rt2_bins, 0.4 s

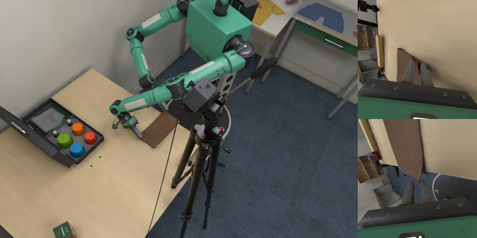R 424 69 28, -25 70 -67, 22 -63 -74, 15. L 668 154 26, -24 70 -67, 21 -64 -74, 15. Base. Camera 1101 901 1418, -41 -42 -81, -81 58 11

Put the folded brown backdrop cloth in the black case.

0 132 116 130 122 127 128 221 132 116 130 125 127 128 221 128 128 128
